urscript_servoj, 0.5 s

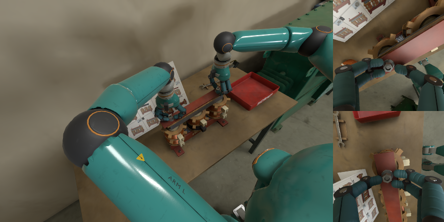R joints 99 53 -65 93 93 -98 -112, 510 -138 229, 1 -2 -100, -99 10 -1, 19, tips 0 -21 129, 12 18 131, -12 13 130. L joints 132 51 -114 91 121 -69 107, 513 124 230, 0 2 -100, -60 -80 -1, 20, tips 0 21 130, 12 -18 131, -12 -14 130. Torso joints 451. Base. Camera 153 271 755, 60 -22 -77, -52 -84 -16
servoj([1.7304, 0.9319, -1.1373, 1.6311, 1.6293, -1.7040, -1.9562]) # right
rq_move(216) # right
set_thumb([0.000, -0.021, 0.129]) # right
set_index([0.012, 0.018, 0.131]) # right
set_middle([-0.012, 0.013, 0.130]) # right
servoj([2.2994, 0.8895, -1.9904, 1.5904, 2.1133, -1.2067, 1.8644]) # left
rq_move(216) # left
set_thumb([0.000, 0.021, 0.130]) # left
set_index([0.012, -0.018, 0.131]) # left
set_middle([-0.012, -0.014, 0.130]) # left
set_torso([0.451])
set_base([0.000, 0.000, 0.0000])

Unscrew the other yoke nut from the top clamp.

servoj([1.7587, 0.9426, -1.1803, 1.6260, 1.6574, -1.6750, -0.8561]) # right
rq_move(210) # right
set_thumb([0.000, -0.020, 0.129]) # right
set_index([0.012, 0.020, 0.131]) # right
set_middle([-0.012, 0.019, 0.130]) # right
servoj([2.1951, 0.9221, -1.8300, 1.5949, 2.0050, -1.2939, 0.8086]) # left
rq_move(210) # left
set_thumb([0.000, 0.020, 0.130]) # left
set_index([0.012, -0.020, 0.131]) # left
set_middle([-0.012, -0.020, 0.131]) # left
set_base([0.000, 0.000, 0.0001])
